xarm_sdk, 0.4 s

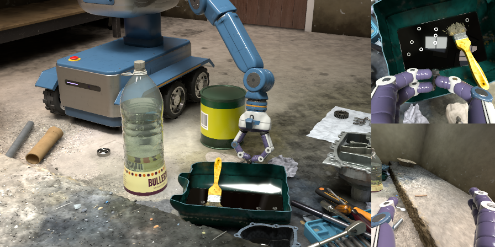R 577 -319 405, 64 76 -10, 74 -59 32, 126, tips 0 -75 146, 12 74 147, -12 74 147. L 396 751 119, 29 8 -95, 13 -99 -5, 4, tips 0 12 130, 12 -10 131, -12 -8 129. Camera 1499 1211 748, -78 -48 -40, -52 85 -1
right.set_servo_cartesian([576.7, -319.4, 405.0, 106.9, -70.3, 123.8])
right.set_gripper_position(850)
right.move_thumb(0.0, -74.9, 145.6)
right.move_index(11.5, 73.6, 146.7)
right.move_middle(-11.5, 73.6, 146.7)
left.set_servo_cartesian([396.3, 750.8, 118.6, -177.2, -17.5, 6.5])
left.set_gripper_position(26)
left.move_thumb(0.0, 12.2, 129.7)
left.move_index(11.5, -10.0, 131.5)
left.move_middle(-11.5, -7.6, 129.5)

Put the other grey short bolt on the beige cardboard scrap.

right.set_servo_cartesian([576.8, -319.3, 405.2, 107.1, -70.2, 123.6])
left.set_servo_cartesian([355.5, 705.1, 105.9, -180.1, -19.0, -8.8])
left.set_gripper_position(0)
left.move_thumb(0.0, 9.4, 128.3)
left.move_index(11.5, -6.2, 129.8)
left.move_middle(-11.5, -7.0, 129.0)
